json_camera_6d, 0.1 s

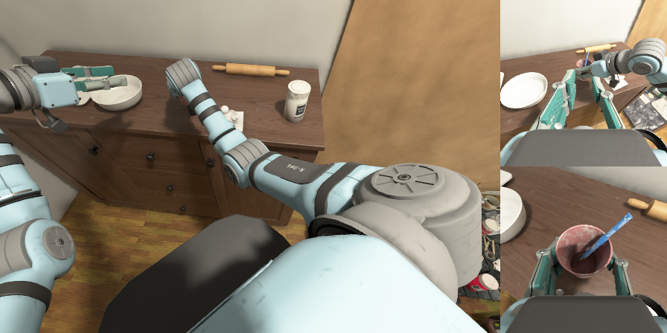R -207 -249 692, -26 -22 94, 94 -27 20, 61. L -303 -192 473, 44 -43 79, 88 36 -30, 28. Camera 496, 0 -57 -82
{"right": {"position": [-0.207, -0.249, 0.692], "rotation": [-0.214, -0.937, -0.276, 0.940, -0.274, 0.201], "gripper": 0.061}, "left": {"position": [-0.303, -0.192, 0.473], "rotation": [0.150, -0.829, -0.539, 0.883, 0.358, -0.304], "gripper": 0.028}}

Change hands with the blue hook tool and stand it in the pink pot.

{"right": {"position": [-0.176, -0.273, 0.717], "rotation": [-0.102, -0.948, -0.301, 0.987, -0.135, 0.092], "gripper": 0.050}, "left": {"position": [-0.303, -0.192, 0.472], "rotation": [0.150, -0.828, -0.540, 0.882, 0.359, -0.306], "gripper": 0.028}}
